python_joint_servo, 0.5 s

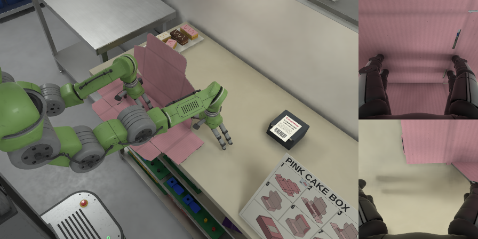R joints 8 36 38 15 36 -102 -68, 671 -261 903, 8 6 -100, -4 100 5, 126, tips 19 -101 127, 18 101 130, -18 101 129, -18 -103 129. L joints -19 3 38 70 42 -128 -24, 541 55 897, 16 1 -99, -3 100 1, 126, tips 19 76 146, 18 -77 146, -18 -75 147, -18 75 147. Torso joints 756. Base. Camera 64 -734 1958, 41 45 -79, 75 -66 2
right.servo_j([0.134, 0.631, 0.663, 0.260, 0.622, -1.788, -1.187])
right.gripper.move(0.126)
right.move_thumb(0.019, -0.101, 0.127)
right.move_index(0.018, 0.101, 0.130)
right.move_middle(-0.018, 0.101, 0.129)
right.move_ring(-0.018, -0.103, 0.129)
left.servo_j([-0.332, 0.056, 0.658, 1.219, 0.737, -2.236, -0.425])
left.gripper.move(0.126)
left.move_thumb(0.019, 0.076, 0.146)
left.move_index(0.018, -0.077, 0.146)
left.move_middle(-0.018, -0.075, 0.147)
left.move_ring(-0.018, 0.075, 0.147)
torso.move(0.756)
base.move(0.000, 0.000, 0.000)

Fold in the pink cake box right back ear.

right.servo_j([0.150, 0.643, 0.604, 0.304, 0.541, -1.694, -1.247])
right.move_thumb(0.019, -0.102, 0.127)
right.move_index(0.018, 0.103, 0.129)
right.move_middle(-0.018, 0.103, 0.128)
left.servo_j([-0.300, 0.174, 0.641, 1.022, 0.860, -2.331, -0.363])
left.gripper.move(0.117)
left.move_thumb(0.022, 0.058, 0.151)
left.move_index(0.018, -0.056, 0.151)
left.move_middle(-0.018, -0.074, 0.147)
